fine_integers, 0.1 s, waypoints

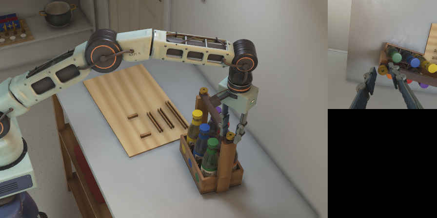R 659 -217 274, 1 1 -100, -44 90 0, 36. Base. Camera 35 -1055 1309, 32 66 -68, 91 -41 3
65947,-21697,27412,-6992,30542,73,3560,0,0,0

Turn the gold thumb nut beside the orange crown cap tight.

65967,-21618,27432,-16500,26575,25,3561,-12,25,1
